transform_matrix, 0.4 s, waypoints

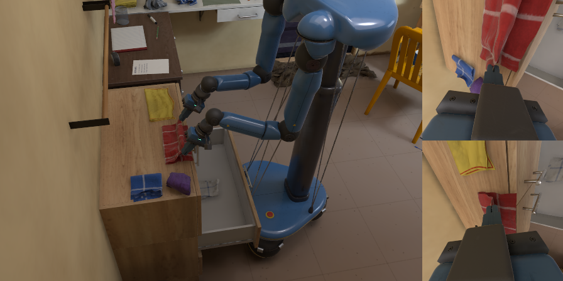R 526 -78 873, 58 0 -81, -81 0 -58, 1. L 540 137 864, 58 0 -81, -81 0 -58, 2. Base. Camera 643 1333 2124, -13 -70 -71, -98 17 1
right matrix: 0.001 -0.815 0.580 0.526 -1.000 -0.003 -0.002 -0.078 0.004 -0.580 -0.815 0.873; gripper: 0.001
left matrix: 0.004 -0.815 0.579 0.540 -1.000 -0.002 0.004 0.137 -0.002 -0.579 -0.815 0.864; gripper: 0.002
base: 0.000 0.000 0.000

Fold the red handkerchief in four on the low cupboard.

right matrix: 0.001 -0.780 0.626 0.508 -1.000 -0.003 -0.002 -0.078 0.003 -0.626 -0.780 0.854
left matrix: 0.005 -0.784 0.621 0.523 -1.000 -0.003 0.004 0.137 -0.001 -0.621 -0.784 0.849; gripper: 0.000
